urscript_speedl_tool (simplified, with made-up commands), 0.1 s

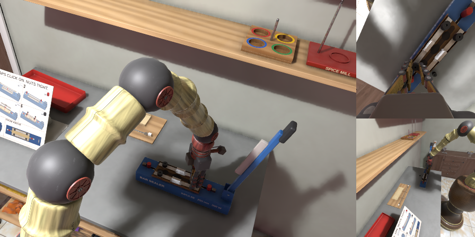R 151 968 698, 0 100 0, -30 0 95, 19. Base. Camera 1081, 6 68 73, 100 -9 0

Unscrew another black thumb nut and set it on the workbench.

speedl(in_tool([-0.018, 0.065, -0.038, -0.04, 0.01, 1.33]), a=5)
rq_move(237)
set_base([0.000, 0.000, 0.00])
